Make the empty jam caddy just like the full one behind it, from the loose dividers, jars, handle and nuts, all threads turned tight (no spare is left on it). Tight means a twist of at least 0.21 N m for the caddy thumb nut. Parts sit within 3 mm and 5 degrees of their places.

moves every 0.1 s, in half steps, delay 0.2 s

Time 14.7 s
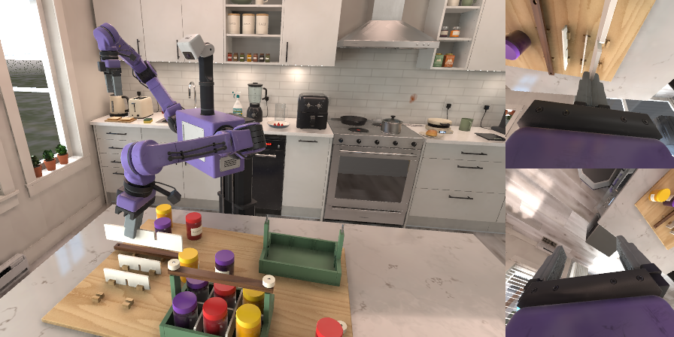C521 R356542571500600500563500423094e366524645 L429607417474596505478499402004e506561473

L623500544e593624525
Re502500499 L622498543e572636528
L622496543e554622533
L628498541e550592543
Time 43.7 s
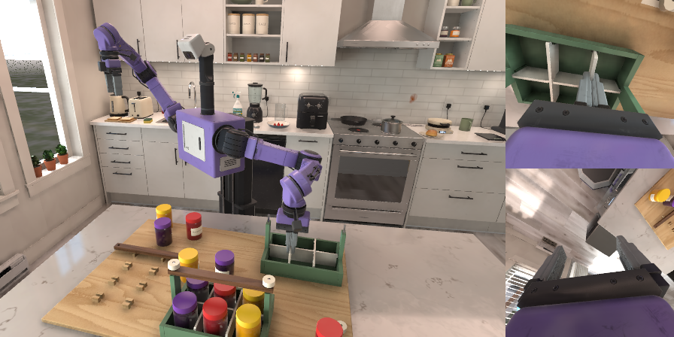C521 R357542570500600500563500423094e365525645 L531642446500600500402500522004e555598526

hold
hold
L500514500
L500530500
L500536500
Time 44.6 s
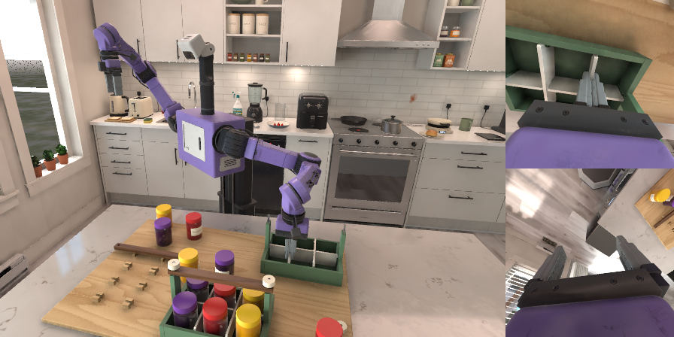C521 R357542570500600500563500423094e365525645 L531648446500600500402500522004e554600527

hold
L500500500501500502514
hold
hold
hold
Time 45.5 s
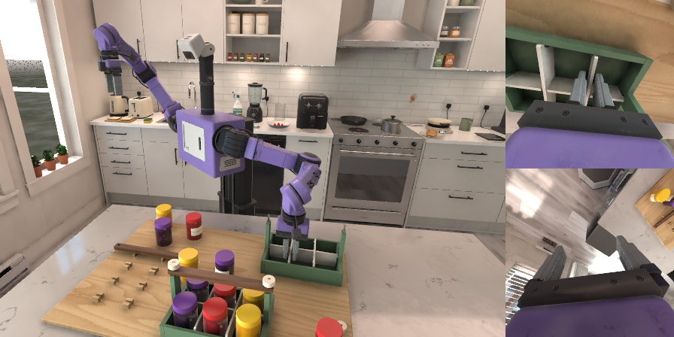C521 R357542570500600500563500423094e365525645 L531646446500600500402499522018e554600527

L485386495502498499500
L475384493503496498500
L459404489506494499540
L444432484511492498540
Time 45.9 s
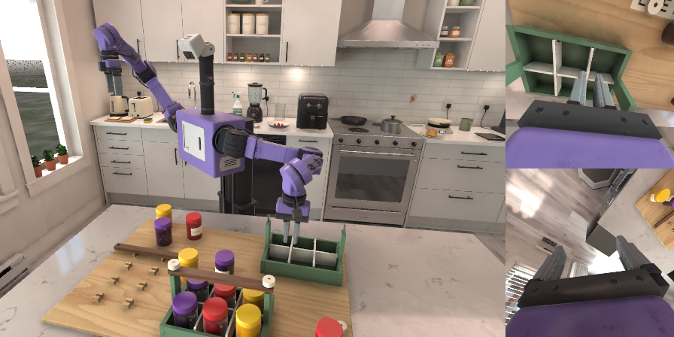C521 R357542571500600500563500423094e365525645 L529627446500600501402500521018e555591523

L424468477512490497535
L407502471514486496500
L390524466515484498500
L382536464518482499500
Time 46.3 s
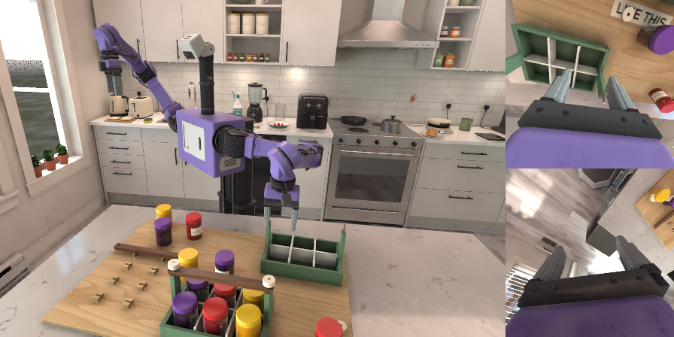C521 R357542571500600500563500423094e365525645 L517619442501600508401500515070e551585511

L379538463518482499500
L380538465518482499500
L391532468515484498500
L412526475512486500500
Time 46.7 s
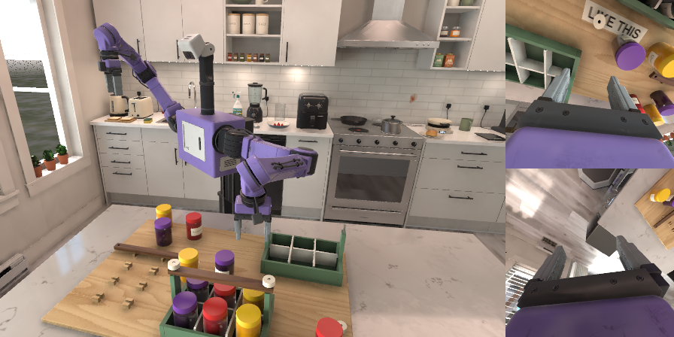C521 R357542570500600500563500423094e365525645 L496626435501598519400500504070e541586494

L438518480507490500500
L461512488504494502500
L477508492501496502500
L489504497501498502500
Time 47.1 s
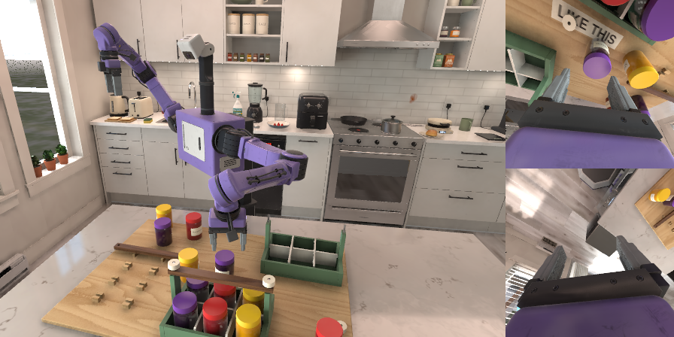C521 R356542570500600500563500423094e365525645 L483629431500597526400501497070e533585485

hold
hold
hold
hold
hold
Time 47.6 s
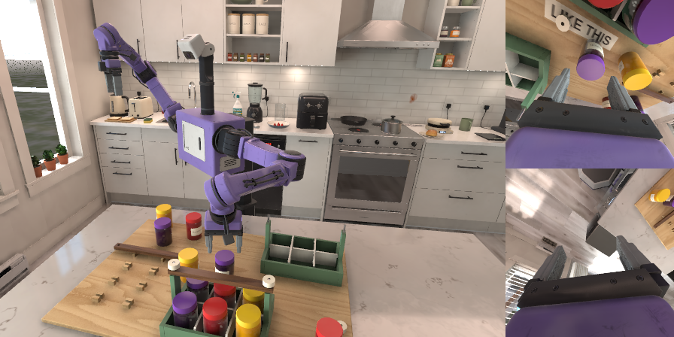C521 R357542570500600500563500423094e365525645 L481630431499597526400500496070e532585484

hold
L500524500
L500546500
L500556500
L500546500
L500526500
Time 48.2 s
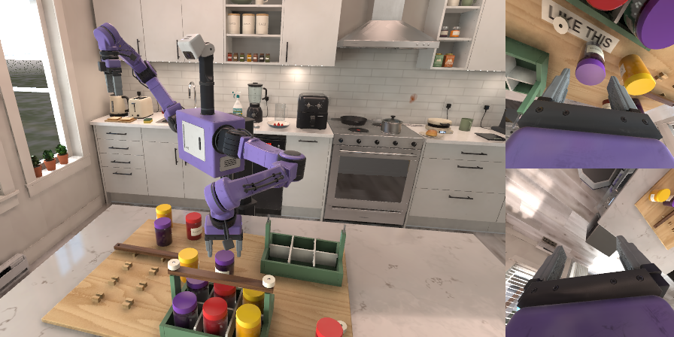C521 R357542570500600500563500423094e365525645 L481636431499597526400500496070e532585484

hold
L500502500
hold
L500500500500500500460
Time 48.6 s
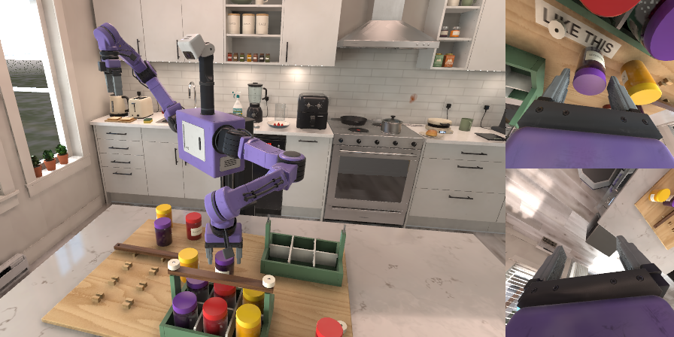C521 R357542570500600500563500423094e365525645 L481640431499597526400500496070e532586484

L500500500500500500460
L500500500500500500460
L500500500500500500490
L500500500500500500490
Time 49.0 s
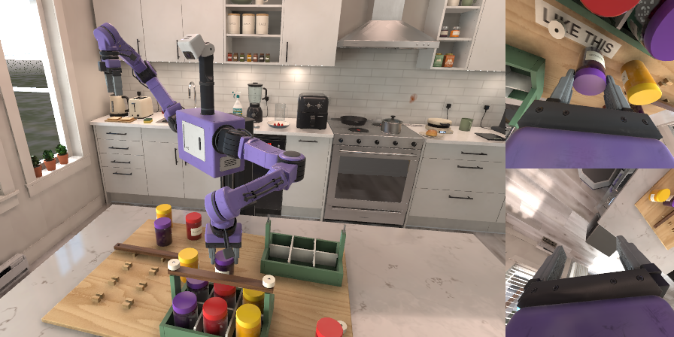C521 R357542571500600500563500423094e365525645 L481640431499597526400500496055e532586484

L500500500500500500490
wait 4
L505472501
L512442505
L534412515
L558398524
L578394531
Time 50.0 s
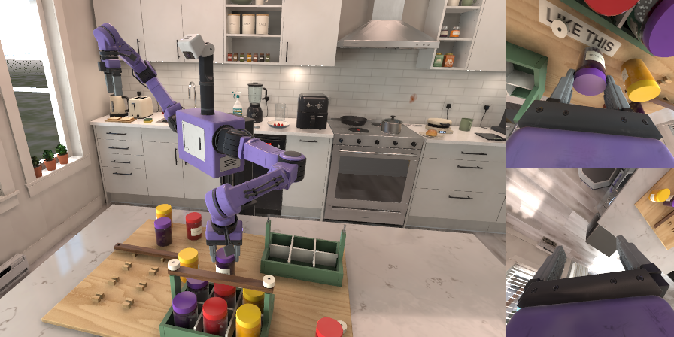C521 R357542570500600500563500423094e365525645 L483634431499597526400500496055e533586485

Re502500499 L587398535e541470543
L590402536e541448550
L589404534e537428552
L584414533e531422554
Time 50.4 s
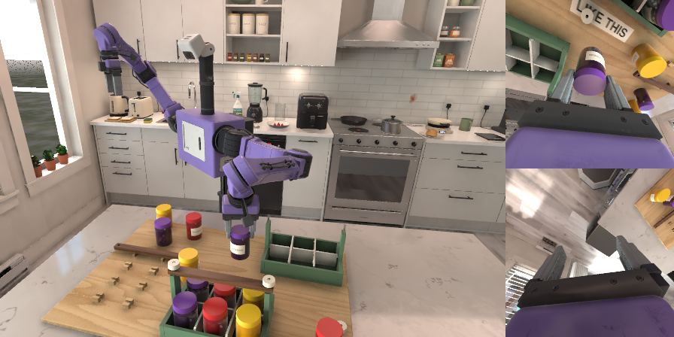C521 R357542570500600500563500423094e365525645 L496616436499597526400500496055e541582493

L578434531e526426557
L570474529e523446556
L562516524e524480549
L548562519e524518537
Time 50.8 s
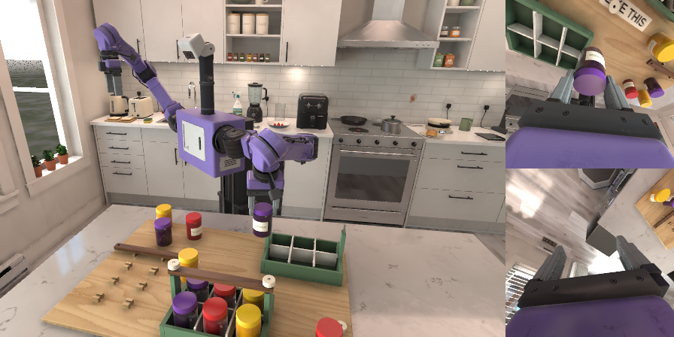C521 R357542570500600500563500423094e365525645 L511603442499597526400500496055e546570503

L534588510e521544525
L520590507e515542519
L515574505e511532515
L508550507e507524508
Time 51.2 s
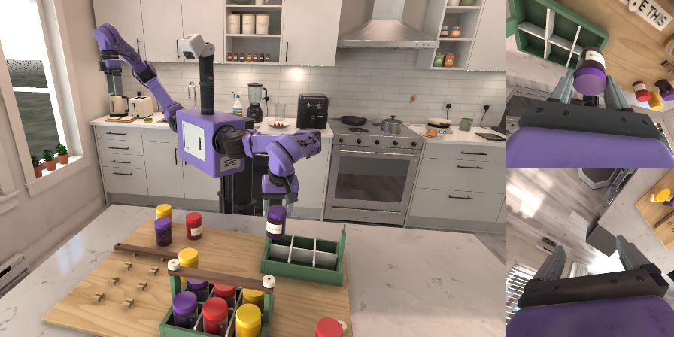C521 R357542570500600500563500423094e365525645 L519614445499597526400500496055e550575509

L505530504e504518502
L502514503e502506503
Le500502500
hold
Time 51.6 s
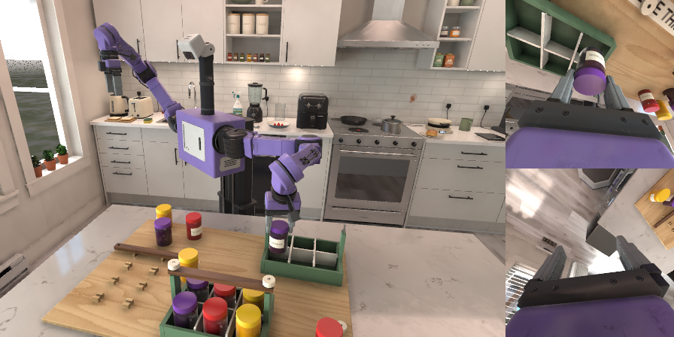C521 R357542570500600500563500423094e365524645 L521623446499596526400500496055e551578510

hold
hold
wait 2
L500498500
L500502500
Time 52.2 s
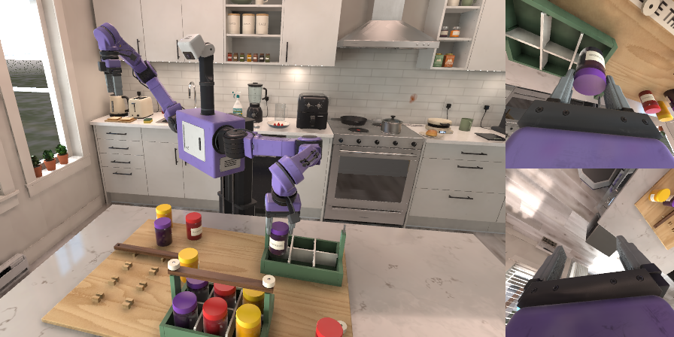C521 R357542570500600500563500423094e365525645 L521624446499597526400500496055e551578510

L501518502
L499538503
L501556502
L500562500
L500552500
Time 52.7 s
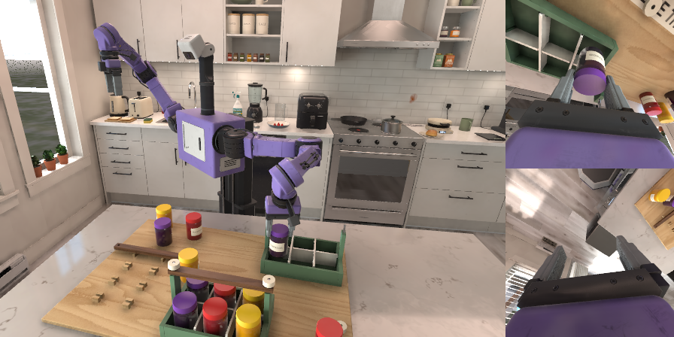C521 R357542570500600500563500423094e365525645 L521628446499596526400500496055e551581510

L498536501
L499516503
L499506503500500500510
hold
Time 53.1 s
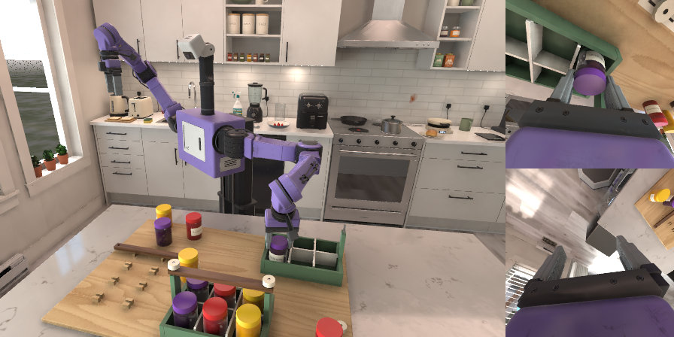C521 R357542570500600500563500423094e365525645 L521637446499596526400500496055e551584510

hold
hold
hold
hold
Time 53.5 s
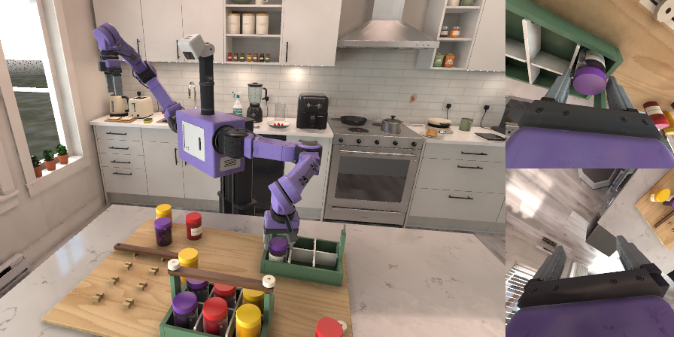C521 R357542571500600500563500423094e365525645 L521638446499596526400500496065e551584510

hold
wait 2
L500476500
L501452495498498501500
L507442473491496501500
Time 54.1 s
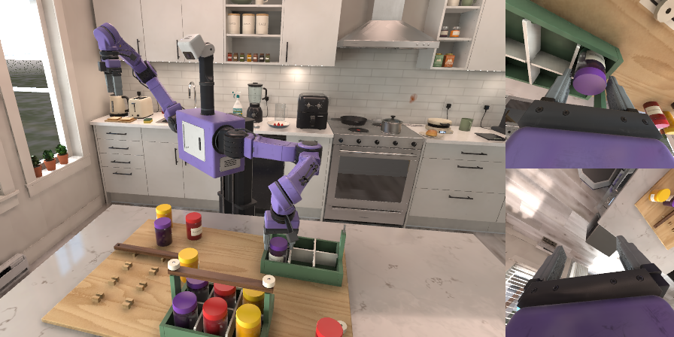C521 R357542570500600500563500423094e365525645 L521638446499596526400500496065e551584510

L515448445483494498500
L522470411475492496500
L531490385467490496505
L537504368461488497500
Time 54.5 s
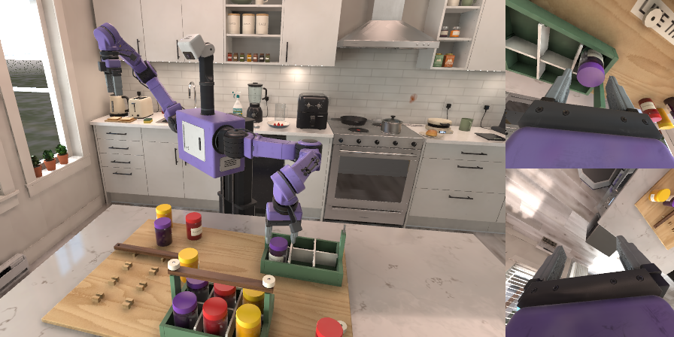C521 R357542571500600500563500423094e365525645 L523628440499598520400500494065e550582507

L539508360459486496500
L539506360457486493500
L539504360457486493500
L539504360456486491500
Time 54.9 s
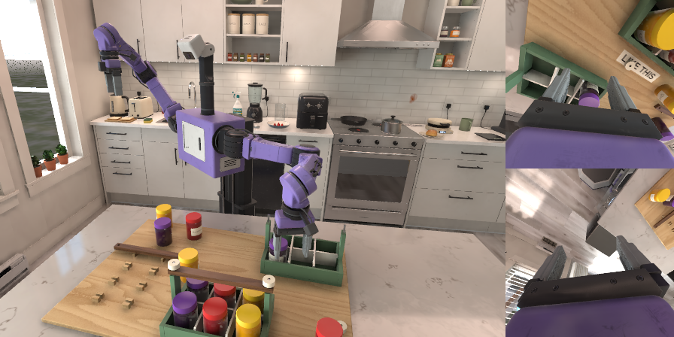C521 R357542570500600500563500423094e365525645 L529628417500600498401500486070e545586498

L541504359456486491500
L539502360456486488500
L538502367457488490500
L533500389464490491500
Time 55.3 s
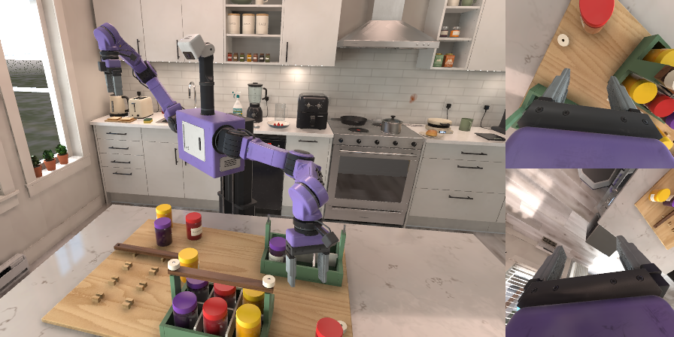C521 R357542571500600500563500423094e365525645 L536629392506596474403500478070e537587488

L526498413472492491500
L517496442480494493500
L513498462485496495500
L507498480
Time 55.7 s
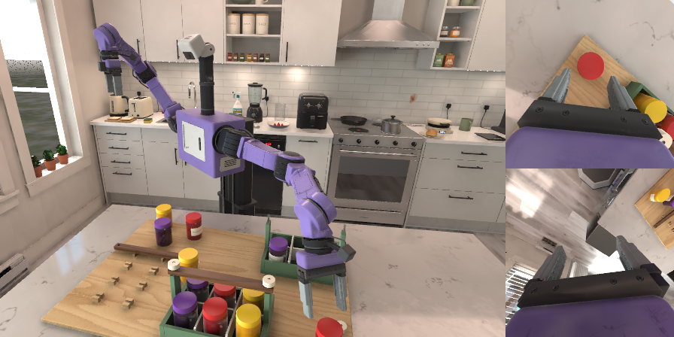C521 R357542570500600500563500423094e365525645 L542630373513589457404500472070e527584480

hold
hold
hold
hold
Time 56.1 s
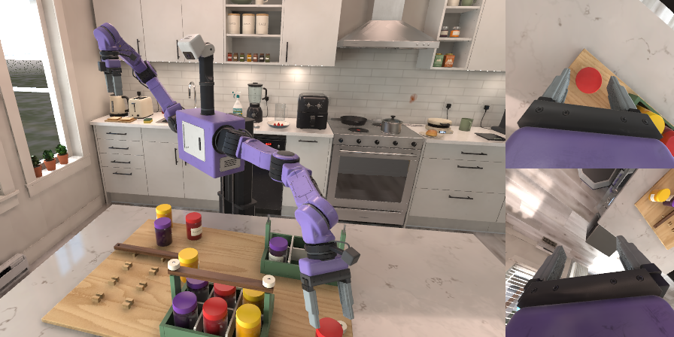C521 R357542570500600500563500423094e365525645 L543629370515587453404500470070e526584479

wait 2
L500516500
L499530498
L499542498
L499542498
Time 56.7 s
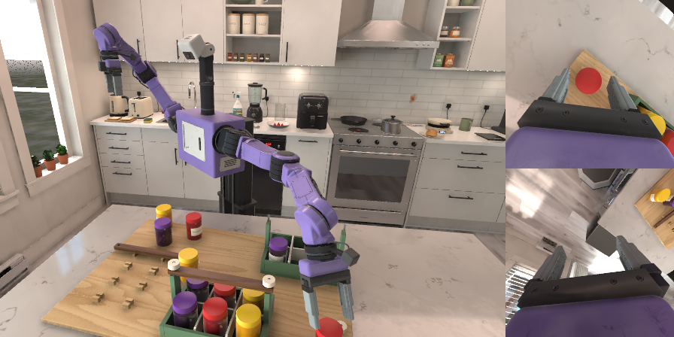C521 R357542571500600500563500423094e365525645 L543632370515587453404500471070e526584479

L502536499
L501526502
L501514502
hold
